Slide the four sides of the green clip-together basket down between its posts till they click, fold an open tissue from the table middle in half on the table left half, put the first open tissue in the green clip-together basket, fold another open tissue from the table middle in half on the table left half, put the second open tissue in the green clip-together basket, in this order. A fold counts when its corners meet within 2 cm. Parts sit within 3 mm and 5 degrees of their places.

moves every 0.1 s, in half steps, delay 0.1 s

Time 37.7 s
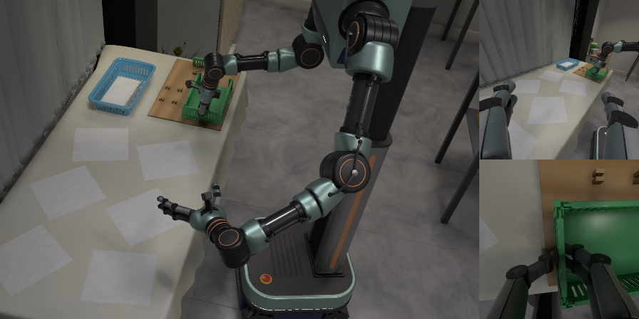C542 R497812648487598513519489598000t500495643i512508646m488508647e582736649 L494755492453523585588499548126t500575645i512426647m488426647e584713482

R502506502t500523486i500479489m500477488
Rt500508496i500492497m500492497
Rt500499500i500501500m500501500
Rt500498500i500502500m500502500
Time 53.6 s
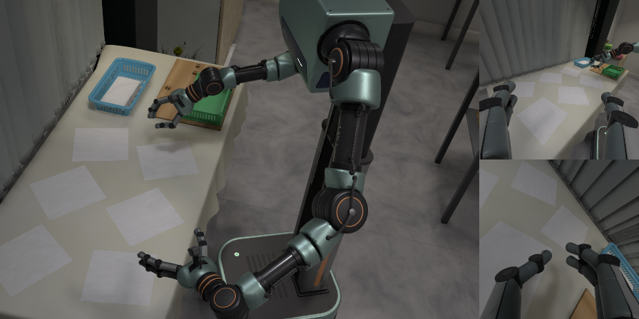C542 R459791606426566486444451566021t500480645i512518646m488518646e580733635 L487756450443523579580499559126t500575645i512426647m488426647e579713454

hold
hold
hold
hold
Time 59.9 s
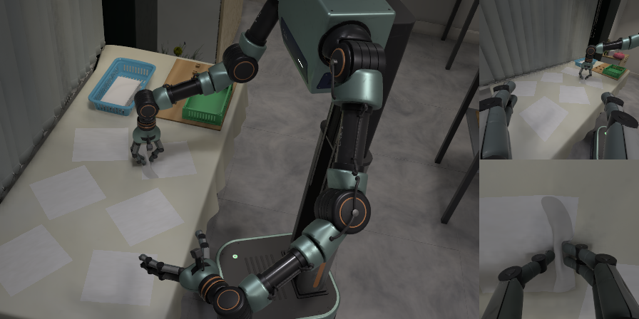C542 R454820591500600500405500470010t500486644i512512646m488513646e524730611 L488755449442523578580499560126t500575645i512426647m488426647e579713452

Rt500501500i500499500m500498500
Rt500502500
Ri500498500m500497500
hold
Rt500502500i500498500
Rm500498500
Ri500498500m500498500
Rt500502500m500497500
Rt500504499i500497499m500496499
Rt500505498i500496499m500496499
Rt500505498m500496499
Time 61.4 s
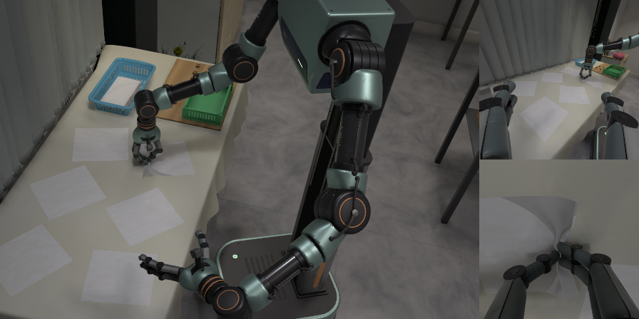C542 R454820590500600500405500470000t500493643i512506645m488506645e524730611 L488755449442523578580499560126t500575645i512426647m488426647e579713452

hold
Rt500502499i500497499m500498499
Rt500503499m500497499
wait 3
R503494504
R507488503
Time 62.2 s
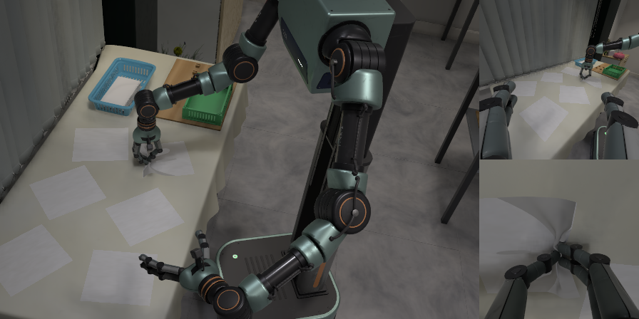C542 R454820591500600500405500470000t500493643i512506645m488506645e524730611 L488755449442523578580499560126t500575645i512426647m488426647e579713452

R509476504500502502500
R513468506499502506500
R520466506495500515500
R526468509492500524500
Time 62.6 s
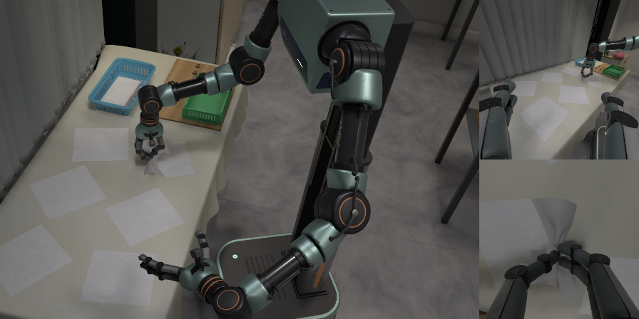C542 R456816591498600500404498471000t500493643i512506645m488506645e530732612 L487755449442523578580499560126t500575645i512426647m488426647e579713452

R533472512490500531500
R537476513490500534500
R541482514489500537500
R544488516489500537500
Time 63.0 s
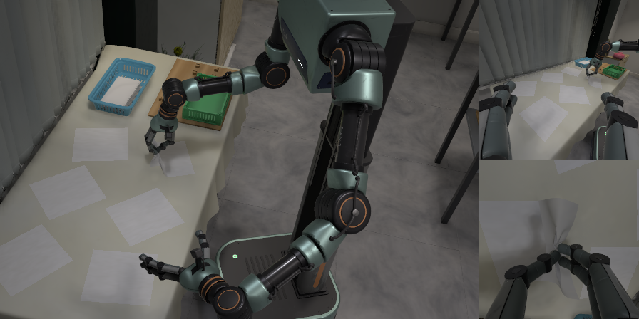C542 R463809593475596492408473472000t500493643i512506645m488506645e550736616 L488755449442523578580499560126t500575645i512426647m488426647e579713452

R546494516489500537500
R548502515489500539500
R548510517489500537500
R546514516488500535500
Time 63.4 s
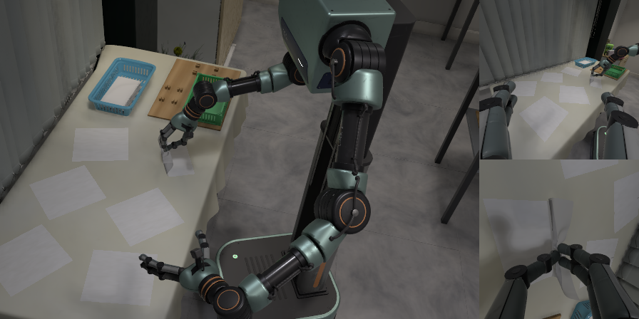C542 R472809596450585485419447475000t500493643i512506645m488506645e573734621 L488755449442523578580499560126t500575645i512426647m488426647e578713452

R541518514490500531500
R535522512493500526500
R524518510495500517500
R516512507498500511500
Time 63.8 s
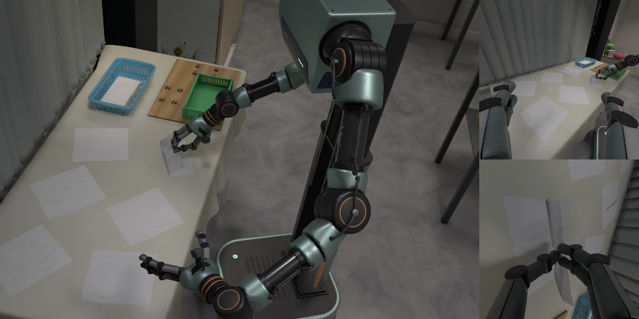C542 R479812598435573480430432479000t500493643i512506645m488506645e585730626 L488755449442523578580499560126t500575645i512426647m488426647e578713452

R507504505
R505500503498500502500
R502500502
hold
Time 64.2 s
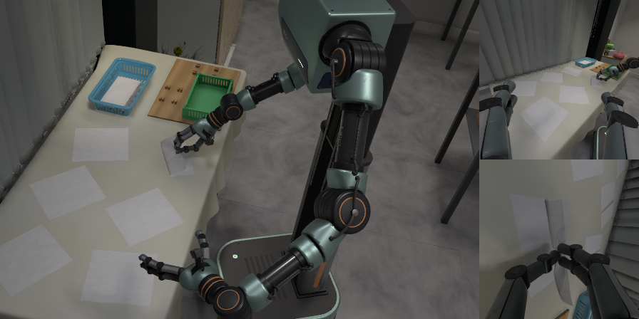C542 R481813599431569479434428480000t500493643i512506645m488506645e586730627 L488755449442523578580499560126t500575645i512426647m488426647e578713452

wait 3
Rt500502499m500498499
Rt500498500i500502500m500502500
Rt500494502i500506501m500506501
Rt500492502i500508501m500508501
hold
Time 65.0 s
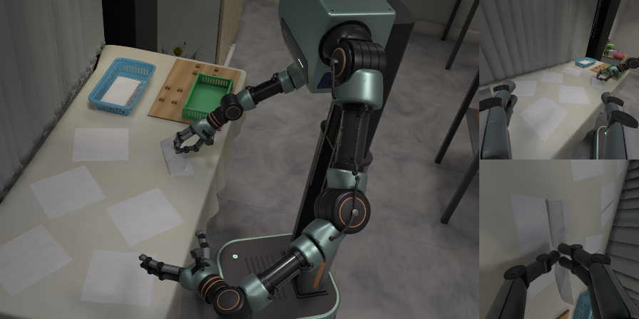C542 R481814599431569479434428480000t500491644i512507645m488507645e586730627 L488755449442523578580499560126t500575645i512426647m488426647e578713452

Ri500504501
hold
R502498502
hold
R505498503
R507496503t500496500i500504500m500504500
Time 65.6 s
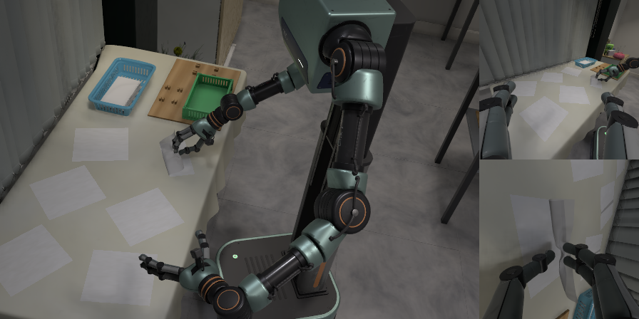C542 R481814599431569479434428480012t500485645i512514647m488514646e586730627 L488755449442523578580499560126t500575645i512426647m488426647e578713452

R511492506502500498500
R513484506503500493500
R513476506504500487500
R507472503504500479500
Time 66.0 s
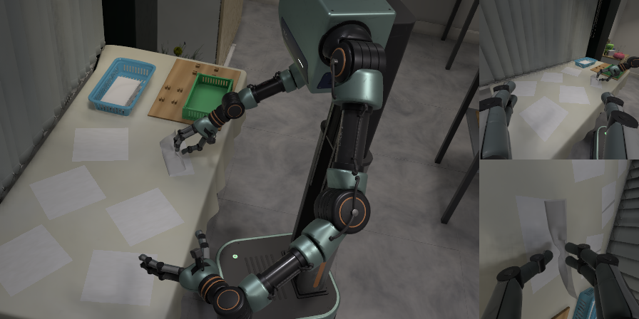C542 R483812599433571480432430479019t500482645i512517647m488517646e588729627 L488755449442523578580499560126t500575645i512426647m488426647e578713452

R494472499507500472500
R483472497510500468500
R483476495510500466500
R484480489509500464500t500505500i500495500m500496500
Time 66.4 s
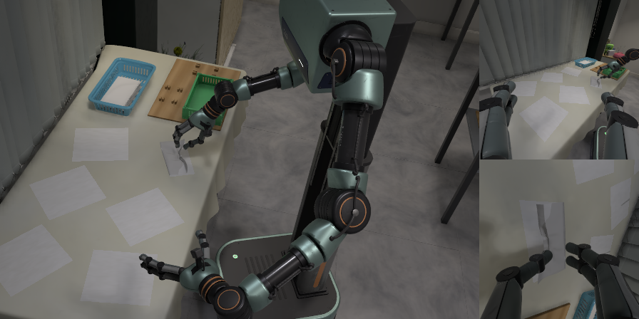C542 R483807599447583484420445476020t500481645i512518647m488518646e586730625 L488755449442523578580499560126t500575645i512426647m488426647e578713452

R486490482507500462500
R488500478505498460500i500495500m500496500
R489506476503498461500t500505500i500495500m500496500
R489508476501498463500m500496500
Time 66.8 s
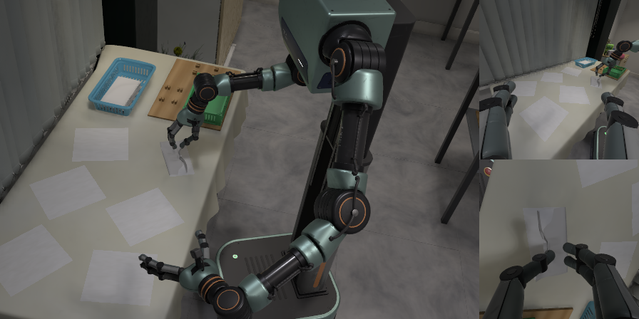C542 R480805595472595489409470473011t500486645i512513647m488514646e573734619 L488755449442523578580499560126t500575645i512426647m488426647e578713452

R491508475501498463500t500503499i500497499m500498499
R494508479502498469500t500511495i500490496m500491497
R495504485502498477500t500502499i500497499m500498499
R499502492500500488500t500507497i500494498m500494498
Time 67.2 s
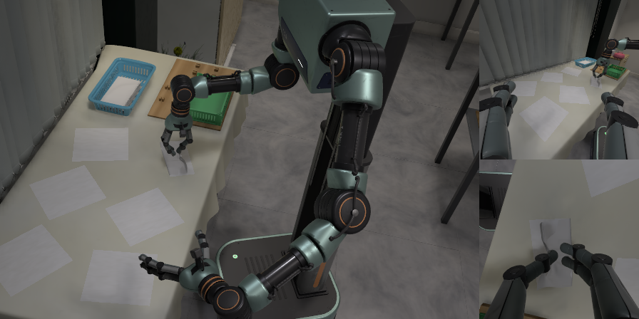C542 R478807590497599490404494471000t500491644i512508646m488510645e556736615 L487755449442523578580499560126t500575645i512426647m488426647e579713452

Rt500495503i500504502m500502502
hold
R501498504500500500500m500503502
R500498502
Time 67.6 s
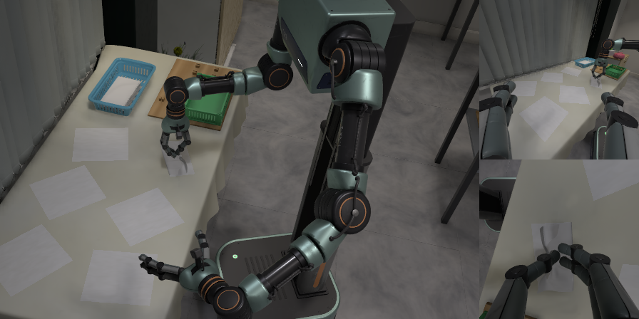C542 R478807589503599490404500471000t500492645i512507646m488508646e553736614 L488755449442523578580499560126t500575645i512426647m488426647e579713452

hold
R499500504
R492504512502500502500
R485508519507500503500
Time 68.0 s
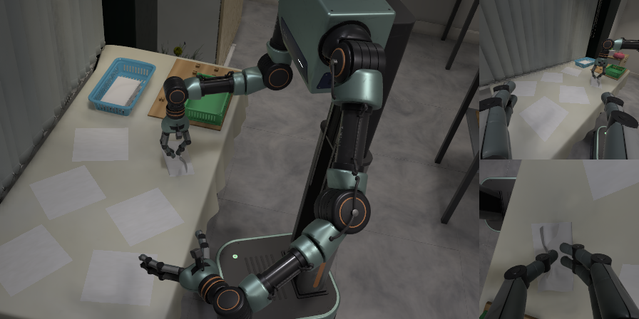C542 R478807589503599490404500471003t500490645i512509647m488509647e552736614 L488755449442523578580499560126t500575645i512426647m488426647e579713452

R477516531513500504500
R476522533513500504500
R481528528509500504500
R489532516505500503500
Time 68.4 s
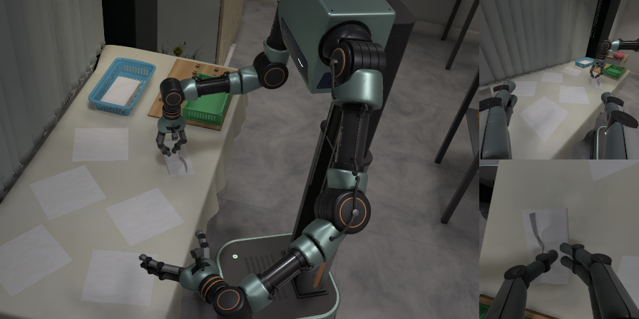C542 R473811594501600497404500471003t500490645i512509647m488509647e548736615 L488755449442523578580499560126t500575645i512426647m488426647e579713452

R498534509
R501530504502500500500
R502522502
R502512502t500497500i500503500m500503500
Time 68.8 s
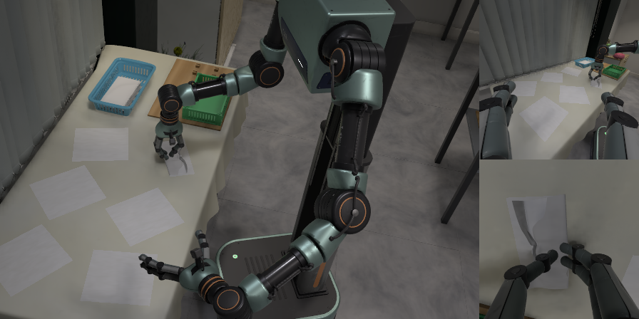C542 R472818596500600500404500471003t500490645i512509647m488509647e545736616 L488755449442523578580499560126t500575645i512426647m488426647e579713452

R505504503
R507500503t500495500i500505500m500505500
R507500505t500495500
R507500505t500493500i500506500m500505500
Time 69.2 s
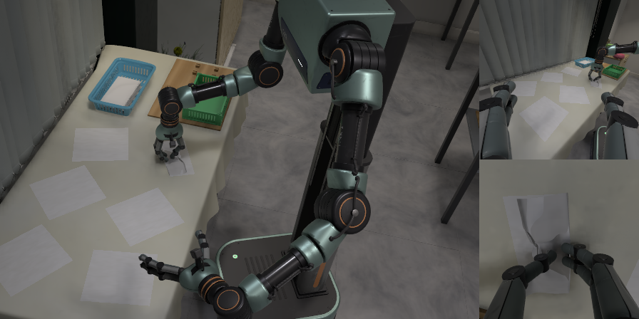C542 R472820596500600500404500471008t500487645i512512646m488512646e545736616 L488755449442523578580499560126t500575645i512426647m488426647e579713452

R507500505t500493500i500505500m500505500
R509500502t500492500i500507500m500507500
R509498502t500493500i500507500m500507500
R507498505t500492500i500509500m500509500
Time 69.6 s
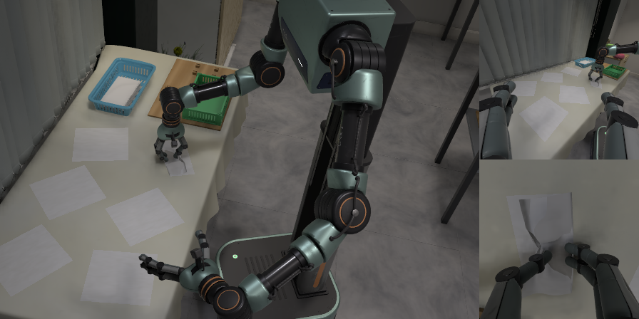C542 R474820597500600500404500471021t500480645i512517646m488517646e546736616 L488755449442523578580499560126t500575645i512426647m488426647e579713452

R505500505t500496500i500506500m500506500
R507500503i500504500m500504500
R507498503
R507498503t500497501i500504501m500504501
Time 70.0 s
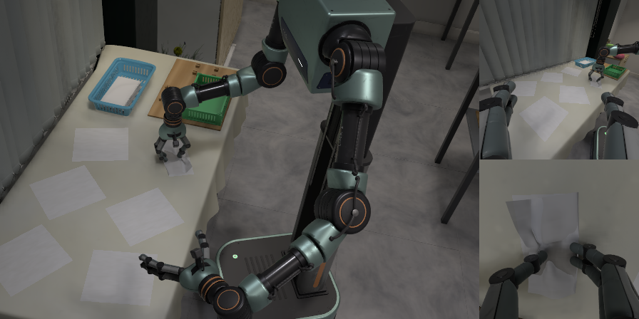C542 R475820597500600500404500471034t500473645i512524646m488525646e548736616 L488755449442523578580499560126t500575645i512426647m488426647e579713452

R507500505t500498500
R509500504t500495500i500505500m500505500
R509500504i500504500
R507500505t500495500i500506500m500506500
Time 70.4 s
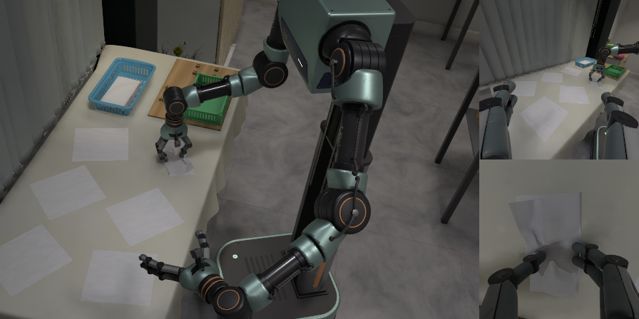C542 R476820597500600500404500471041t500471645i512528647m488528647e549736617 L488755449442523578580499560126t500575645i512426647m488426647e579713452

R507500503i500505500m500505500
R507500503t500495500i500507500m500508500
R507500503t500496500i500507500m500507500
R507500505t500494500i500509500m500509500
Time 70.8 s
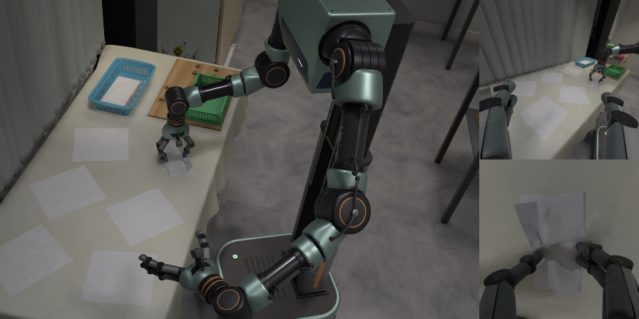C542 R477820598500600500404500471051t500466645i512534646m488534646e550736617 L488755449442523578580499560126t500575645i512426647m488426647e579713452

R507500505t500496500m500507500
R505500503i500506500
hold
R500494502i500502500
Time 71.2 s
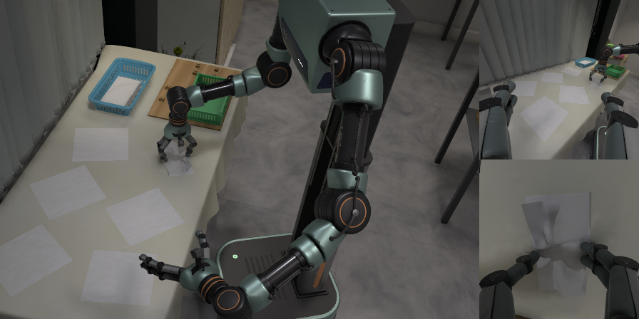C542 R479820598500600500404500471063t500461645i512541646m488541646e552736617 L488755449442523578580499560126t500575645i512426647m488426647e578713452

R500482502t500504500i500498500m500499500
R500474502t500514498i500489499m500489499
R502478502t500527493i500478497m500478497
R502480500498500500500t500501500i500498500m500498500
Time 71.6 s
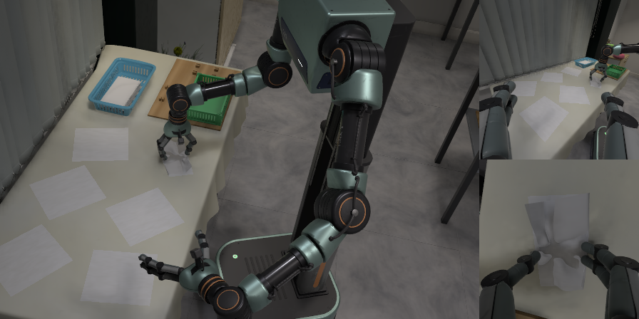C542 R478817598500600500404500471057t500465645i512539646m488540646e553736617 L487755449442523578580499560126t500575645i512426647m488426647e578713452

R501474496t500500502i500497501m500497501
R500472488496500499500t500497504i500498502m500498502
R498474478491500498500i500492501m500491501
R497476472489500496500i500495500m500495500
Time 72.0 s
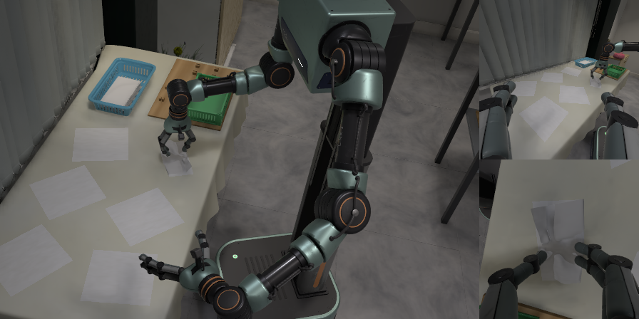C542 R479813597500600499404500471042t500473645i512531646m488532646e554736617 L488755449442523578580499560126t500575645i512426647m488426647e579713452

R498480470489500496500i500495500m500495500
R499486474491500498500t500514495i500490497m500490497
R499490482494500499500t500501500i500498500m500498500
R500492492
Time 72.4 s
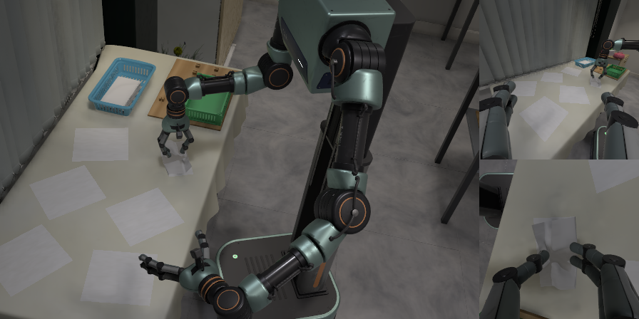C542 R478808591503600492404500472031t500476646i512524647m488524647e553736615 L488755449442523578580499560126t500575645i512426647m488426647e579713452

R502496498t500493502i500503501m500503501
hold
hold
hold
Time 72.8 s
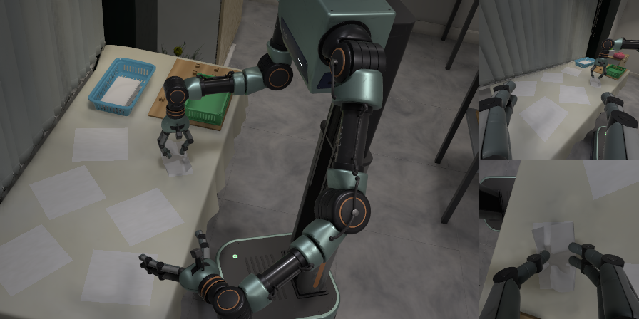C542 R478807589503600490404500471028t500477646i512522646m488522646e552736614 L488755449442523578580499560126t500575645i512426647m488426647e579713452

hold
B500500501
B500500510
B500500527
B500500543
B500500550
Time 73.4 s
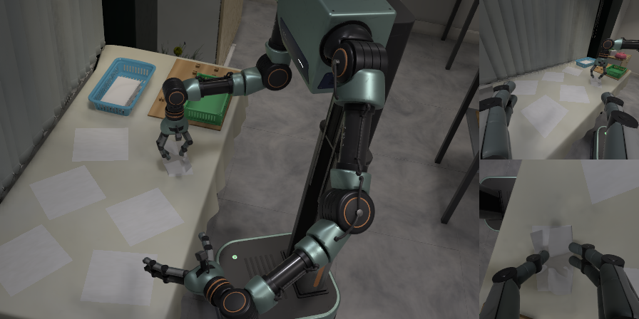C542 R477807585503599490405500468030t500476646i512523646m488522646e551736613 L492755446439523576578499563126t500575645i512426647m488426647e583713452

B500500544
B500500528
hold
hold
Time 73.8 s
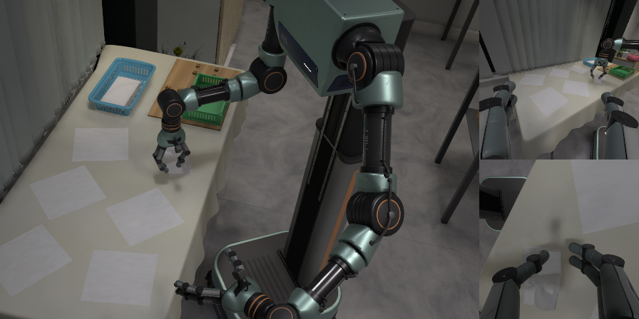C542 R477807571504600491410500457030t500476646i512523646m488523646e546736608 L508755435430523568570499572126t500575645i512426647m488426647e597713452

hold
hold
hold
hold
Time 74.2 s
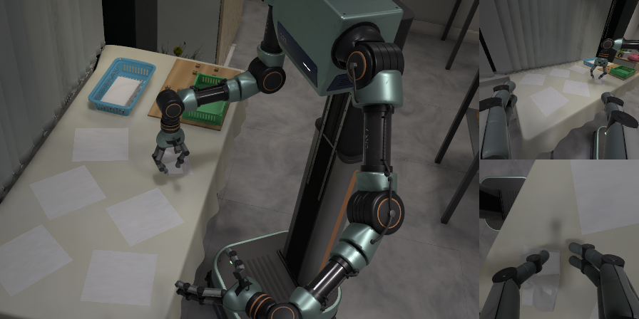C542 R476807572504600491410500457030t500476646i512523646m488523646e546736608 L508755435430523568570499572126t500575645i512426647m488426647e597713453

R503500507500504500500t500505500i500496500m500495500
R505502513502512502500
R506506521504520501500t500505500i500496500
R510508529506528501500t500505500i500496500m500495500
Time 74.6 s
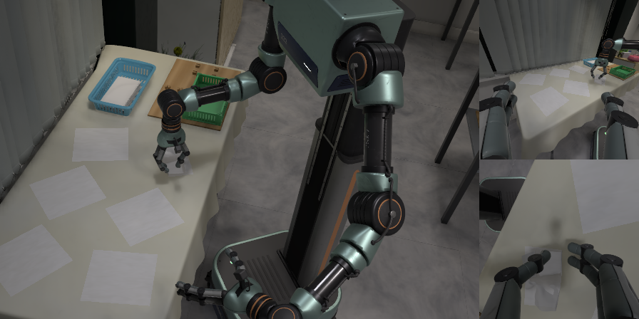C542 R477808573503600492408500460023t500480646i512520646m488519646e547736609 L508755435430523568570499572126t500575645i512426647m488426647e597713453

R512510532506532501500t500505500i500496500m500495500
R512510532507534503500t500505500i500496500m500495500
R512512532507534503500t500505500i500496500m500495500
R510512531507530503500t500504500i500496500m500495500
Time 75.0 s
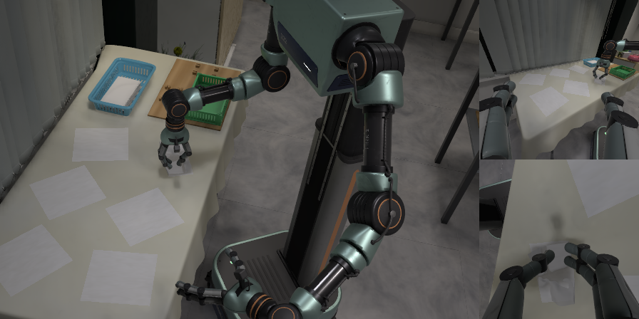C542 R479810579501600496402500482013t500485646i512516646m488514646e550736612 L508755435430523568570499572126t500575645i512426647m488426647e597713453

R508518523506522501500i500496500
R505526515504514499500i500499500m500499500
R501530508t500506498i500497499m500496499
R501532504t500501500i500498500m500499500
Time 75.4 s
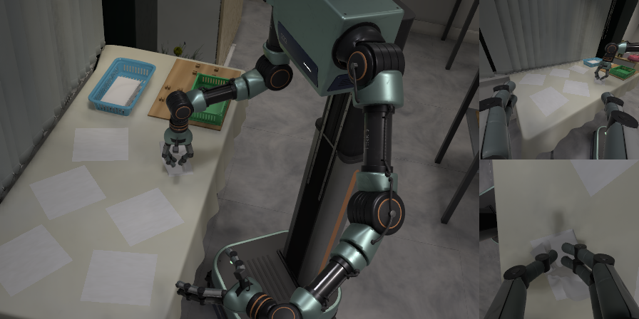C542 R480814583500600500400500499005t500489646i512512646m488510647e551736614 L508755435430523568570499572126t500575645i512426647m488426647e597713453

R502524502t500499500
R502516502t500495501i500502501m500504501
R504506501m500504500
R507502503t500496500i500503500m500505500
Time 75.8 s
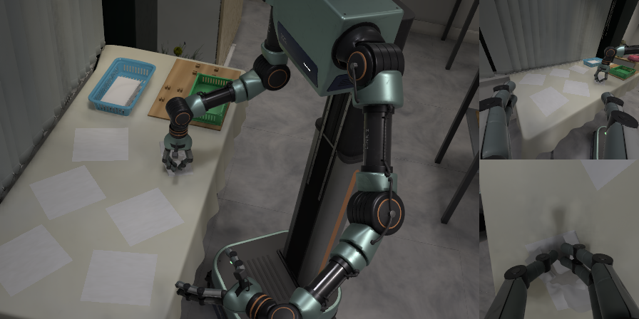C542 R480820584500600500400500500004t500489645i512511646m488509646e550736614 L508755435430523568570499572126t500575645i512426647m488426647e597713453

R509500502t500495500i500504500m500505500
R509500502t500495500i500504500
R509500502t500493500i500506500m500505500
R507500503t500493500i500506500m500504500
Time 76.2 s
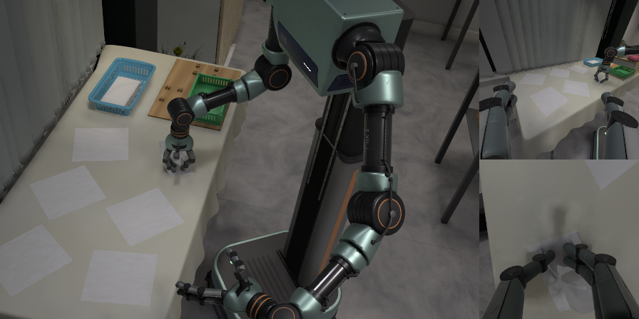C542 R481820584500600500400500500011t500485645i512514646m488514646e551736614 L508755435430523568570499572126t500575645i512426647m488426647e597713453

R507500503t500493500i500507500m500506500
R507500503t500493500i500508500m500507500
R507500503t500493500i500509500m500508500
R506498501t500492500i500510500m500510500
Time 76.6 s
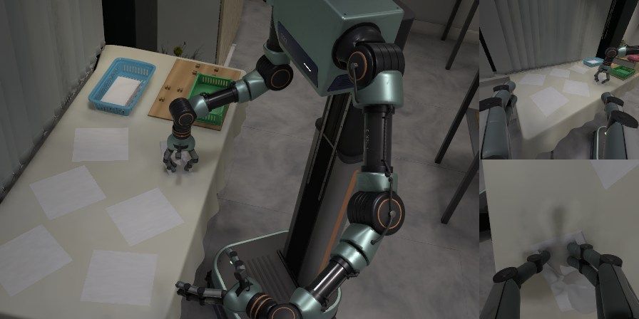C542 R483820584500600500400500499027t500477645i512521646m488520646e552736614 L508755435430523568570499572126t500575645i512426647m488426647e597713453

R506498501t500493500i500508500m500509500
R506500501i500506500m500507500
R509500502t500499500i500500501m500501500
R509500502t500504500i500497500m500497500
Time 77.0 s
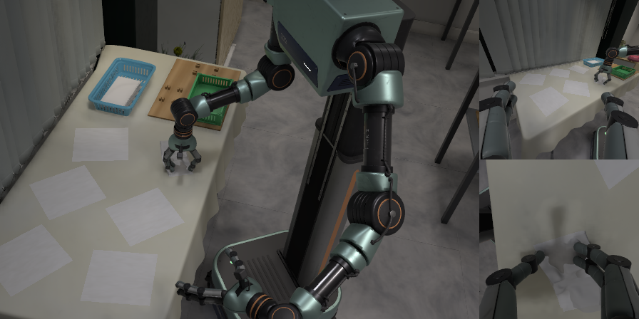C542 R484820584500600500400500499045t500469645i512531646m488530646e553736614 L508755435430523568570499572126t500575645i512426647m488426647e597713453

Rt500513497i500490498m500490498
R502498502t500521494i500483496m500484496
R500486502t500518494i500484496m500485496
R500474502t500514495i500487497m500487497
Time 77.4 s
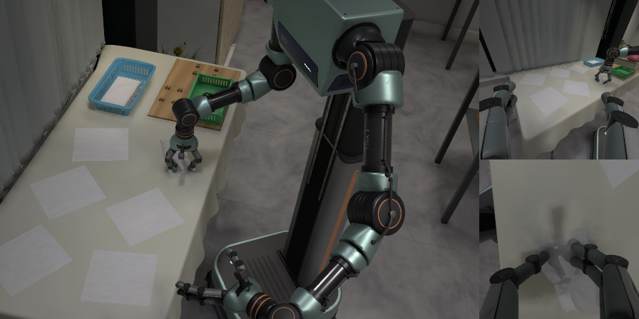C542 R485820584500600500400500499025t500480643i512523645m488521644e554736614 L508755435430523568570499572126t500575645i512426647m488426647e597713453

R500476502t500489505i500505503m500506503
R500480502i500509504
R497478505500496500500m500510504
R491472508500490500500
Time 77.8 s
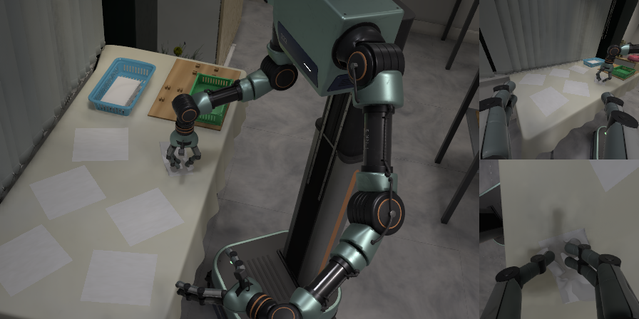C542 R485816584500600500400500499014t500485642i512516644m488516644e556736614 L508755435430523568570499572126t500575645i512426647m488426647e597713453

R484472511500482500500
R476474515500476500500
R473480517500474500500
R473484517500474500500
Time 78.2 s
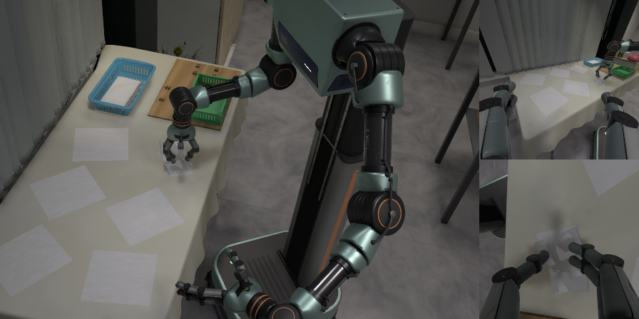C542 R482810585500600500401500490029t500476645i512522646m488522647e554736616 L508755435430523568570499572126t500575645i512426647m488426647e597713453

R480488514498480500500
R490492510500488500500
R495496505500494500500
hold
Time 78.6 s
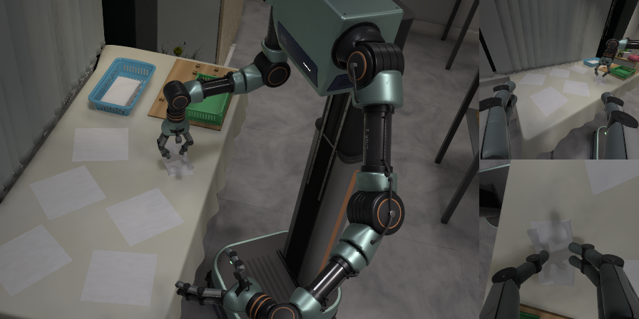C542 R477807588500600500404500473029t500476645i512522646m488522647e550736618 L508755435430523568570499572126t500575645i512426647m488426647e597713453

hold
hold
hold
R501500504500506500500t500504500i500496500m500495500
R503502504500512500500t500505500i500495500
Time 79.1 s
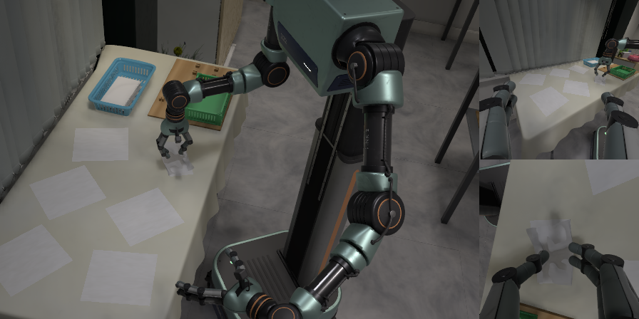C542 R477807588500600500404500473029t500476645i512522647m488522647e550736619 L508755435430523568570499572126t500575645i512426647m488426647e597713453

R505502507500522500500t500505500i500495500m500494500
R508502509500530500500t500505500i500495500m500494500
R506502511500534502500t500505500i500495500m500494500
R506504511500536500500t500505500i500495500m500494500
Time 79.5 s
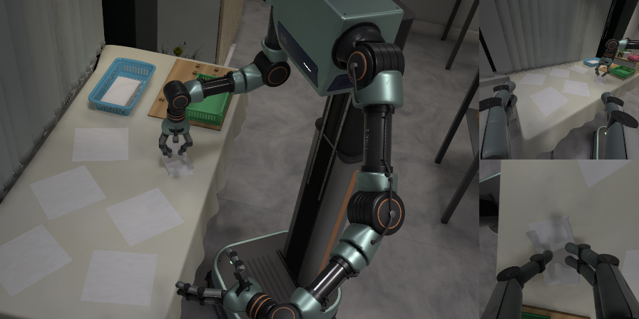C542 R478808589500600500400500490016t500483645i512516647m488515647e550736619 L508755435430523568570499572126t500575645i512426647m488426647e597713453

R508504511498536500500t500505500i500495500m500495500
R508504511498536500500t500501500i500499500m500499500
R508504511500538500500t500508497i500493498m500493497
R508502509500536500500t500502500i500497500m500499500
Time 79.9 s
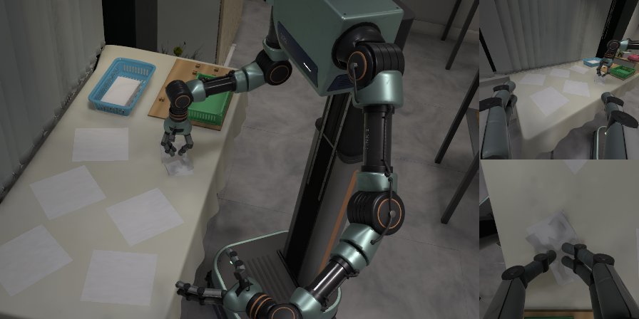C542 R479809591500600500401500517007t500487645i512512647m488511647e552736621 L508755435430523568570499572126t500575645i512426647m488426647e597713453

R508502509500536500500t500508497i500494498m500493498
R508502511500536500500t500513494i500490496m500489496
R506504511500536500500t500498502i500501501m500502501
R506504511500534500500t500494503
